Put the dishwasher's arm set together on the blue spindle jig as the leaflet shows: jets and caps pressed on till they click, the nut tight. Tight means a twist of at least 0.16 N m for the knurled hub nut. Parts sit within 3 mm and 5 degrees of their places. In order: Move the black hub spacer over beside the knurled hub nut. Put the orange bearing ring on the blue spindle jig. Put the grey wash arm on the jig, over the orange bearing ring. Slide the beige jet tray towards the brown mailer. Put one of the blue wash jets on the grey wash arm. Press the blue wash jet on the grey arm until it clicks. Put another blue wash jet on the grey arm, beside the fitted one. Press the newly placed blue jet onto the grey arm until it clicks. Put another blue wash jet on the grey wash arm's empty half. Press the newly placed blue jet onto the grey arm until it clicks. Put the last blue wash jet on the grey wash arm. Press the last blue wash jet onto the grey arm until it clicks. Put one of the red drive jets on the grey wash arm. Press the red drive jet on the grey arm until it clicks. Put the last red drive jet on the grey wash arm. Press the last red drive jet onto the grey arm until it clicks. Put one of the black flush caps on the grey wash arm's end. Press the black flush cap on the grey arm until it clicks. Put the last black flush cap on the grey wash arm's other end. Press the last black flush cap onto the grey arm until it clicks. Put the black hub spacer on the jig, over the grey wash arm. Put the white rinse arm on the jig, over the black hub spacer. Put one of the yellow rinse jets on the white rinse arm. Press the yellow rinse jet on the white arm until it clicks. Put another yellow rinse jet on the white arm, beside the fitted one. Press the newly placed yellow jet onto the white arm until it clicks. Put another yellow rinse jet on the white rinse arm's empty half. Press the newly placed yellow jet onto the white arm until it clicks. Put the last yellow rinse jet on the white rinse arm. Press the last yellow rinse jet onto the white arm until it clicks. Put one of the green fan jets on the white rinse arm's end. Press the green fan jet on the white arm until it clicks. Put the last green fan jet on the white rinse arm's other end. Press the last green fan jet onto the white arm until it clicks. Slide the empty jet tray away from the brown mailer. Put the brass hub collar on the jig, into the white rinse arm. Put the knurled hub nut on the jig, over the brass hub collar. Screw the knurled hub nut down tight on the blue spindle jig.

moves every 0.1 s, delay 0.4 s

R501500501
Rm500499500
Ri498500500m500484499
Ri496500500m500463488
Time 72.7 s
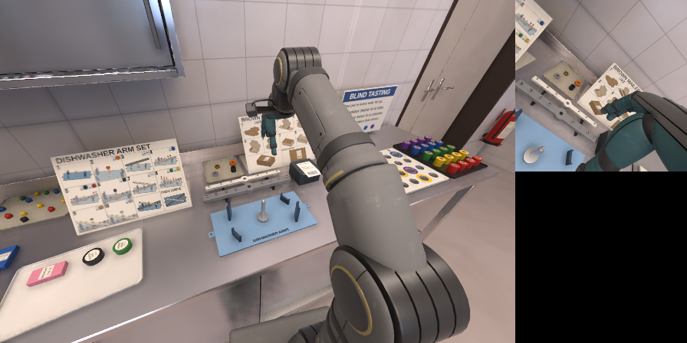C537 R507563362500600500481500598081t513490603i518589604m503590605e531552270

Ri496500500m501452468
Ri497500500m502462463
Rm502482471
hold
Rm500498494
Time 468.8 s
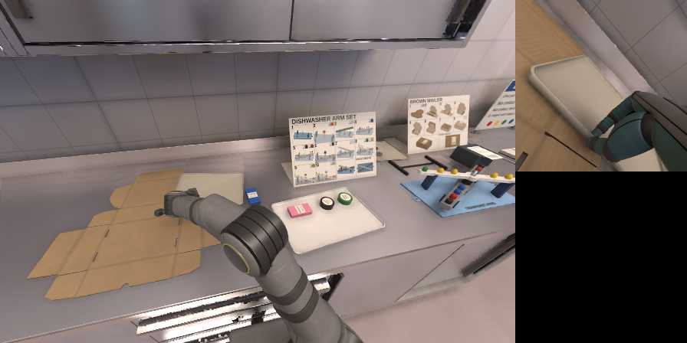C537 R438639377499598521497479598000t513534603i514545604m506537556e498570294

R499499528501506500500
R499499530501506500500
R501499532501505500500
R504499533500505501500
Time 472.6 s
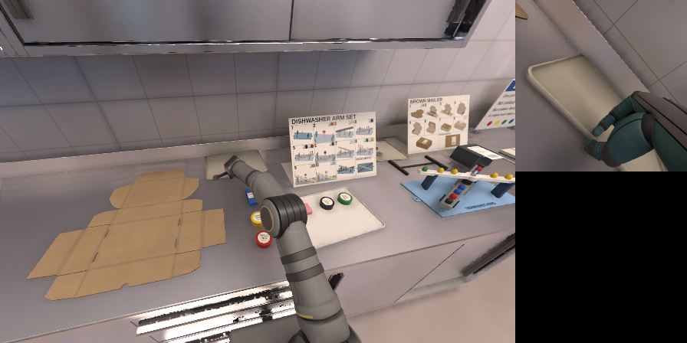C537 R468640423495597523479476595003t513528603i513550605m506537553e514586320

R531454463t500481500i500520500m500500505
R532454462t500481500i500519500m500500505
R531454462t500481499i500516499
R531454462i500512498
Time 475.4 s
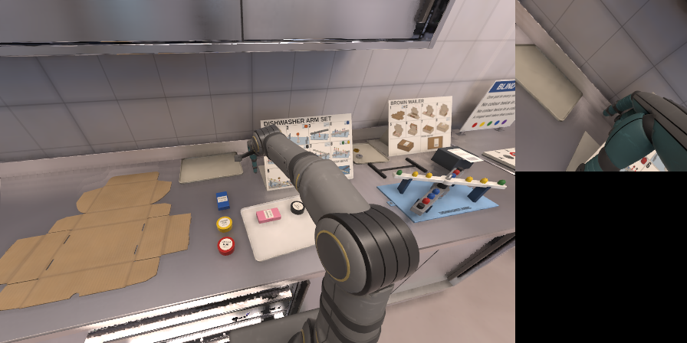C537 R495597391495597523479476595061t513489603i513589604m506537562e531554282

B500429500
B500427500
B499426501
B499426501
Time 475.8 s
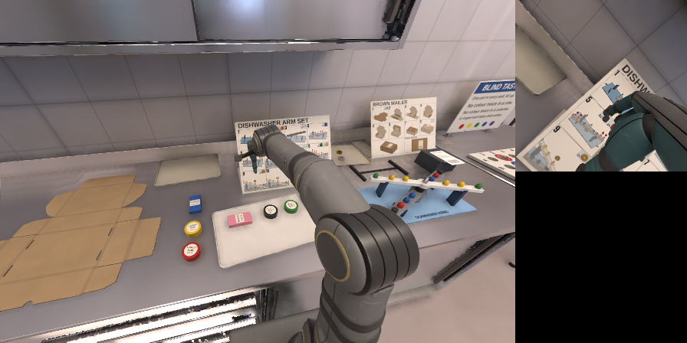C537 R495597391495597523479476595061t513489603i513589604m506537562e531554282

B499427500
B500427500
B500428500
B499430500
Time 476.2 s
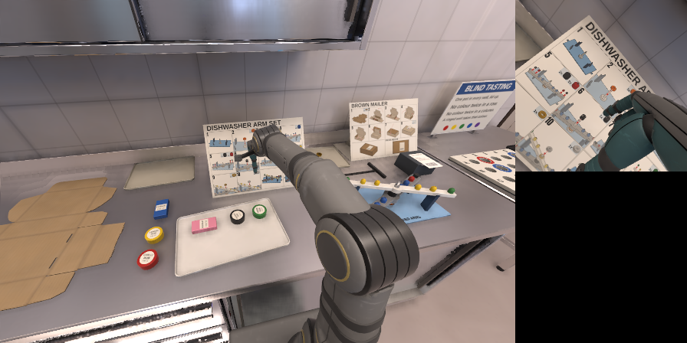C537 R495597391495597523479476595061t513489603i513589604m506537562e526554281

B499433500
B500436500
B500439500
B499443501
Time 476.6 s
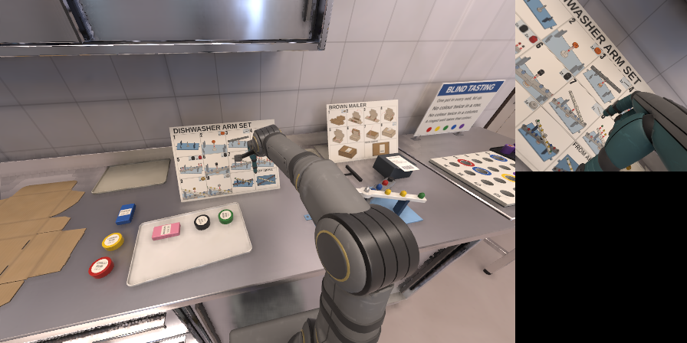C537 R495597391495597523479476595061t513489603i513589604m506537562e527554281

B499447501
B500451500
B500456500
B500462500
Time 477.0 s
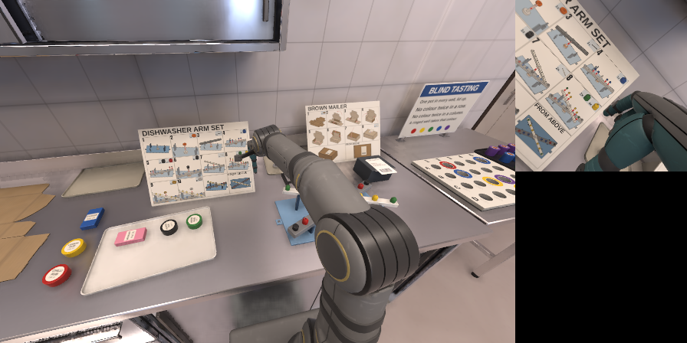C537 R495597391495597523479476595061t513489603i513589604m506537562e530554281

B500468500
B500474500
B499480500
B499486500
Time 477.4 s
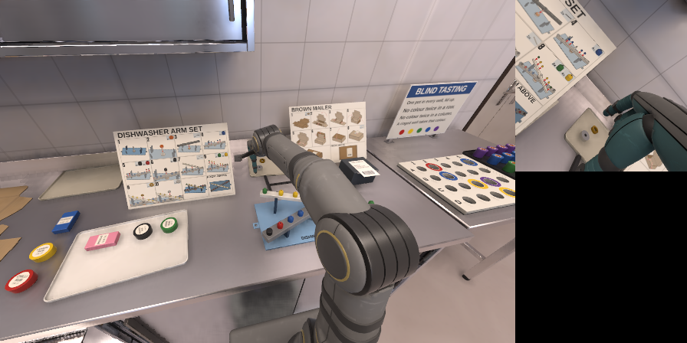C537 R495597391495597523479476595061t513489603i513589604m506537562e528554281

B500492500
hold
hold
hold
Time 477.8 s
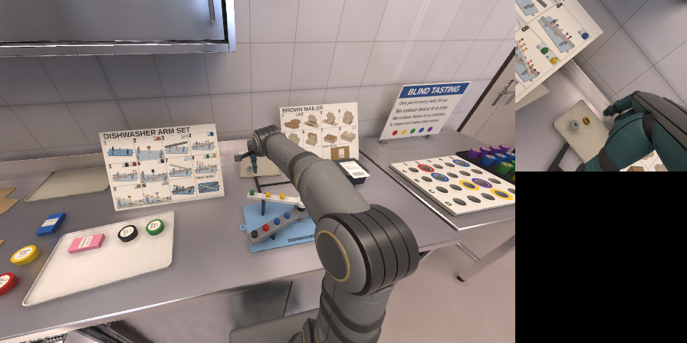C537 R495597391495597523479476595061t513489603i513589604m506537562e530554282

hold
hold
R500498500
R500492500e500492500
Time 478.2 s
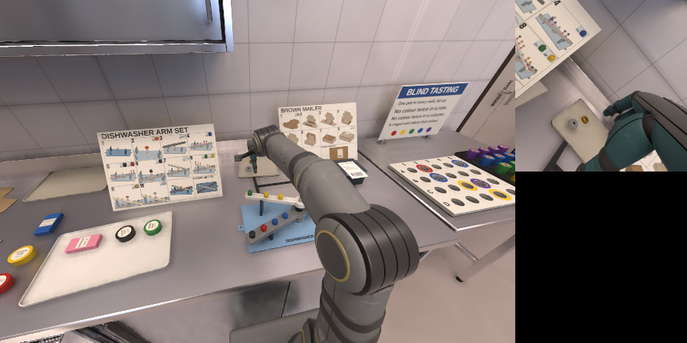C537 R495597391495597523479476595061t513489603i513589604m506537562e530554282

R501483500e500483500
R501474501e500476500
R501470501e500474500
R500470501e500474500
R500476500e500474500
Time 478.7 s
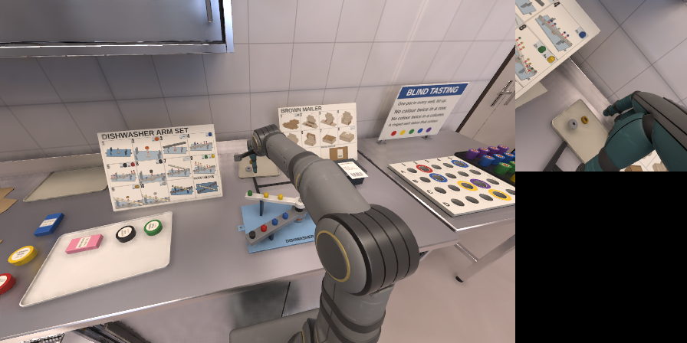C537 R495597391495597523479476595061t513489603i513589604m506537562e530555282

R500485500e500480500
hold
R501498501
hold
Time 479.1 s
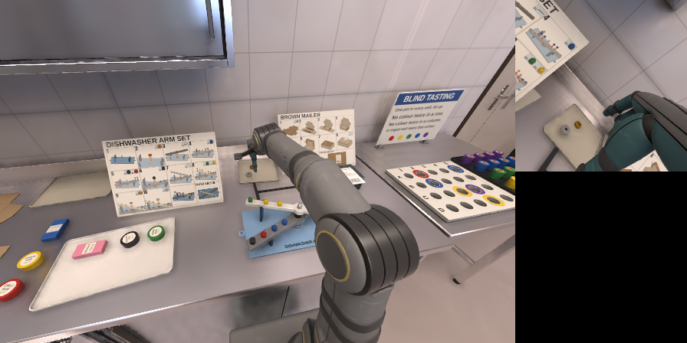C537 R495596391495597523479476595061t513489603i513589604m506537562e530554282

hold
hold
R500501504499502503500
R499503512498504509500
R498507524496508517500
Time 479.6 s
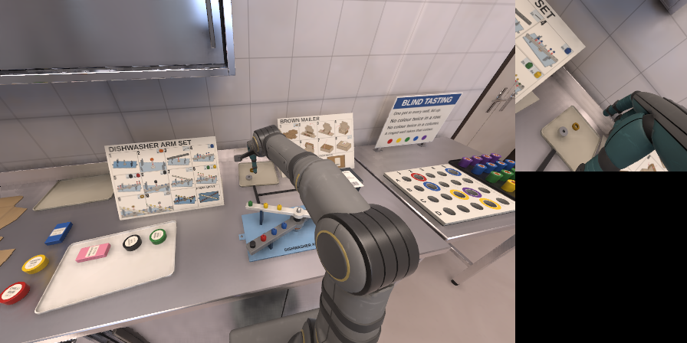C537 R495597391495597523479476595061t513489603i513589604m506537562e530554282

R497513536494513524500
R497520547493518531500e501517543
R497528555491522535500e498524549
R498537560490525538500e495532553
R499547563489527538500e492540555
